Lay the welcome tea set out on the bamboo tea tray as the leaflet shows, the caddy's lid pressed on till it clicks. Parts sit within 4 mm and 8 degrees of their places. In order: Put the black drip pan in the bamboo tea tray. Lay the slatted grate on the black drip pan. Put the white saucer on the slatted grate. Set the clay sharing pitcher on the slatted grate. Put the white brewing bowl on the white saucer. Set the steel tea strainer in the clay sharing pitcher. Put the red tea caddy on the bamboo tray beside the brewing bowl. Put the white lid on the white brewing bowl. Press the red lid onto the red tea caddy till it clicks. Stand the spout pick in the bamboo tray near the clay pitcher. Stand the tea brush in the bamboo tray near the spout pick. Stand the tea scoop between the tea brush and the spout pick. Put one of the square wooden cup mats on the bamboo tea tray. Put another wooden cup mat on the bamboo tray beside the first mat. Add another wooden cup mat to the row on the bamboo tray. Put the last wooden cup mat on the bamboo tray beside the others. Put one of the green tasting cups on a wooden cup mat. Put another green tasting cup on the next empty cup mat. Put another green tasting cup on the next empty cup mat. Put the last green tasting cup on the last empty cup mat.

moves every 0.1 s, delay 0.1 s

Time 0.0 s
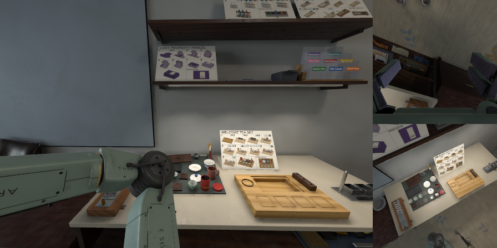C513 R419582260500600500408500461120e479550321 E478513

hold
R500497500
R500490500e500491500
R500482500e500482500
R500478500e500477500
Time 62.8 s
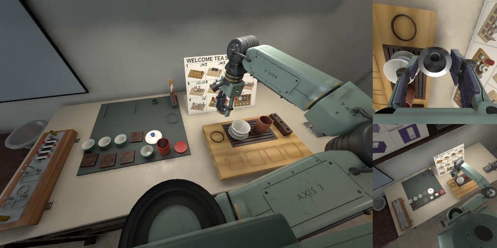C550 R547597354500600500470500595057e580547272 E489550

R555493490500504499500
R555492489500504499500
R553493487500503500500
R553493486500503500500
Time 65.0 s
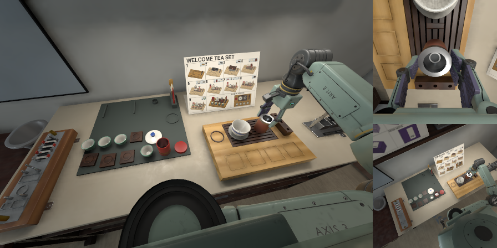C550 R592602343500600500479500598057e586552254 E489550

R500501500500500500510
hold
hold
hold
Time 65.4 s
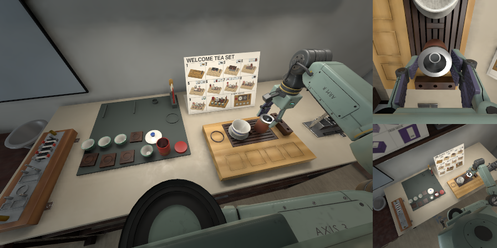C550 R592602343500600500479500598062e586553254 E489550

R500498500
R500489500
R498480500
R490477498
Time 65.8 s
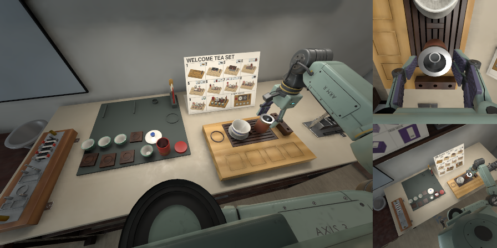C550 R592601343500600500479500598068e585552254 E489550

R480482496
R466490492
R455496490
R448501488
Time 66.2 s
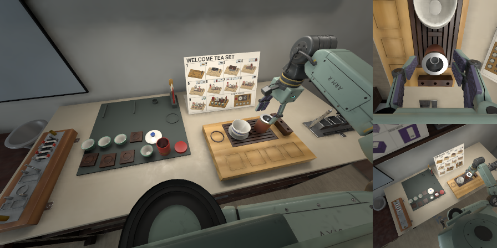C550 R584593342501600500479500598068e584548253 E489550

R446503488
R445504488
R446504488
R445504488
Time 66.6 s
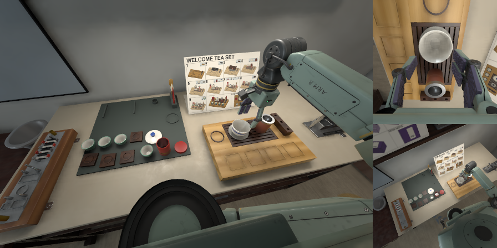C550 R563594337501600500479500598068e584546250 E489550

R446504488e496490506
R444504488e497492510
R444504488e501505518
R445504489e501507523
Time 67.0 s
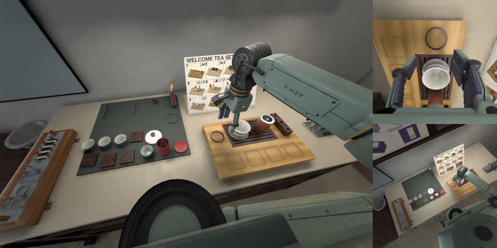C550 R541596331501600500479500598068e582542252 E489550

R446504489
R445504488e496499530
R445504488e495505537
R447504489e492503539
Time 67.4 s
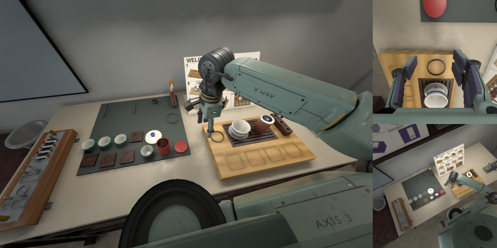C550 R518597326501600500479500598068e581543263 E489550

R446504489e488506546
R445504488500501501500e484501546
R446505488e479502549
R450507489500500501500e477503547
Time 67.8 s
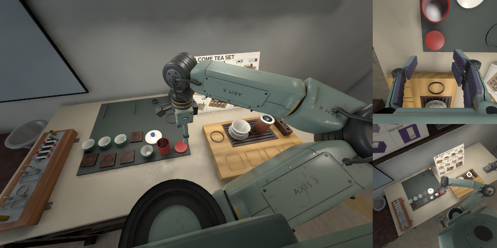C550 R496599321501600500479500598068e576544281 E489550

R456509491e476502542
R469512494
R484513496
R493509498
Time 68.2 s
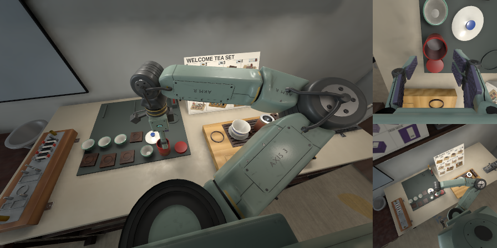C550 R478603317501600500479500598068e566543297 E489550

hold
hold
hold
R501508501
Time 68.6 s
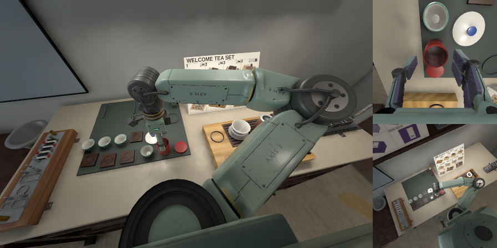C550 R477605317500600500479500598068e565543299 E489550

R501517502
R500523501
R500524500
R500519500
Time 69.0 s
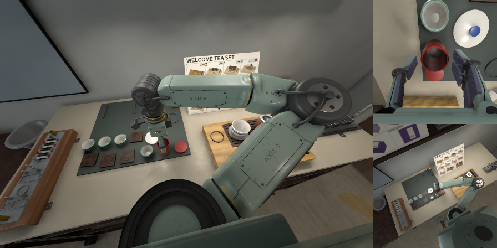C550 R477611317500600500479500598068e565546300 E489550

R500515500
hold
hold
R500500500
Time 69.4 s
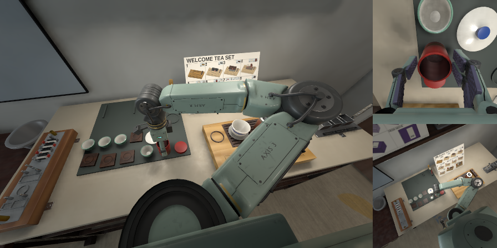C550 R477617317500600500479500598068e565548301 E489550

R500500500500500500480
hold
hold
hold
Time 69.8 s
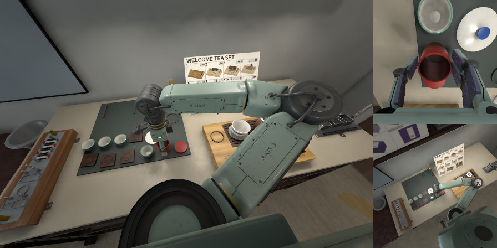C550 R477617317500600500479500598060e565548301 E489550

hold
hold
hold
R500500500500500500493
R500500500500500500504
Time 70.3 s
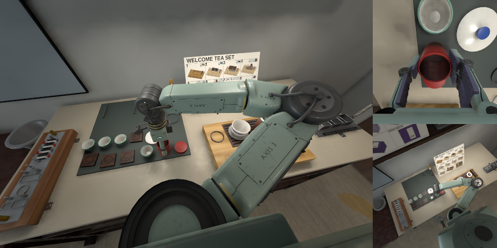C550 R477617317500600500479500598052e565548301 E489550

hold
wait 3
R503492501
R507483502
R518478504
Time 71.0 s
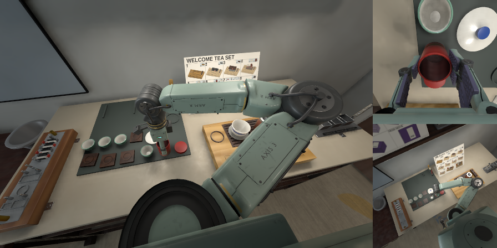C550 R477616317500600500479500598052e566548300 E489550

R531479506
R542483510
R548488511
R551492511
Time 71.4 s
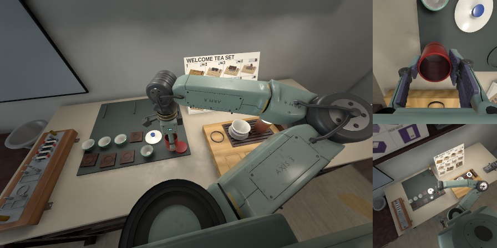C550 R488608320499600500479500598052e574549289 E489550

R551494511
R551495512
R552494512
R552494512
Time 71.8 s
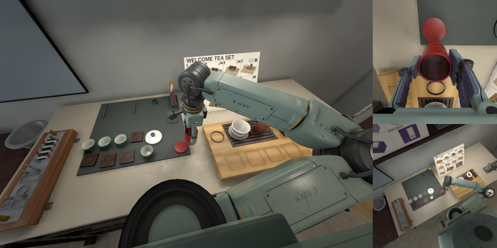C550 R509605325499600500479500598052e583555273 E489550

R551495512e506499469
R546499511e502489472
R541501509e502493477
R528506506e502502487
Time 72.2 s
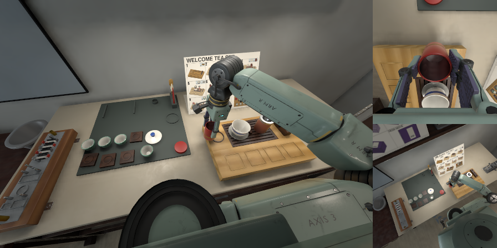C550 R530603330499600500479500598052e586556260 E489550

R516510504
R506508502
hold
hold
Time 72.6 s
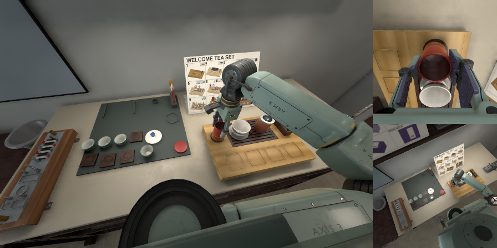C550 R538605331500600500479500598052e586557256 E489550

hold
R500504501
R499508501
R499509501
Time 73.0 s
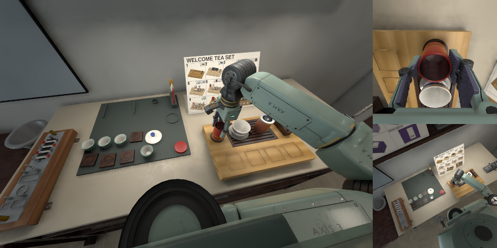C550 R538606332500600500479500598052e587557256 E489550

R499507500
R500504500
hold
hold
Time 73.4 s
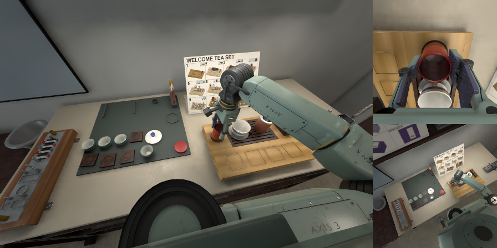C550 R538609332500600500479500598052e587558257 E489550

R500500500
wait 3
R500500500500500500510
hold
hold
